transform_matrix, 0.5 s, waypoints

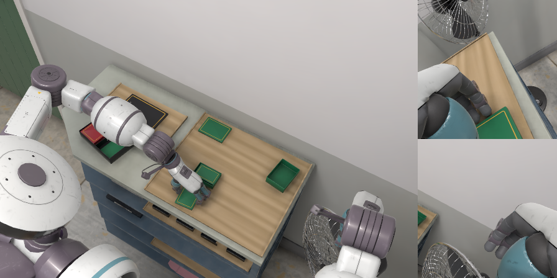R 565 -591 1317, 0 0 -100, 100 0 0, 76, tips 22 10 153, 30 107 155, 6 106 155. L 561 -84 892, 3 1 -100, -21 98 0, 63, tips 21 -16 153, 30 -100 155, 5 -100 154. Base. Camera 6 -549 2267, 47 33 -81, 61 -79 3
right matrix: 0.000 1.000 0.003 0.565 1.000 0.000 -0.001 -0.591 -0.001 0.003 -1.000 1.317; gripper: 0.076; thumb: 0.022 0.010 0.153; index: 0.030 0.107 0.155; middle: 0.006 0.106 0.155
left matrix: -0.976 -0.213 0.035 0.561 -0.213 0.977 0.006 -0.084 -0.035 -0.001 -0.999 0.892; gripper: 0.063; thumb: 0.021 -0.016 0.153; index: 0.030 -0.100 0.155; middle: 0.005 -0.100 0.154
base: 0.000 0.000 0.000

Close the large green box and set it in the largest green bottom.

right index: 0.030 0.106 0.155; middle: 0.006 0.106 0.154
left matrix: -0.976 -0.214 0.036 0.561 -0.214 0.977 0.006 -0.083 -0.036 -0.002 -0.999 0.892; gripper: 0.044; thumb: 0.021 -0.028 0.153; index: 0.030 -0.093 0.155; middle: 0.005 -0.093 0.154
